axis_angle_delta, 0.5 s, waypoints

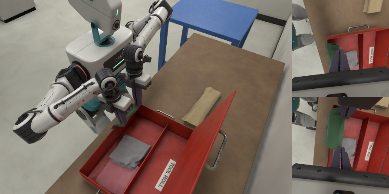R 364 -242 178, 12 8 -99, 99 5 12, 4. L 357 -122 179, 13 -8 -99, 99 5 13, 3. Base. Camera 711 -583 904, -36 54 -76, 82 57 1

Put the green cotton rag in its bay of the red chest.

right position: 7.3 0.4 -10.0; rotation: 0.01 -1.00 -0.03 1.5; gripper: 0.3
left position: 7.2 0.4 -10.1; rotation: -0.11 -0.99 -0.03 1.5; gripper: 0.3
base: 0.0 0.0 0.0
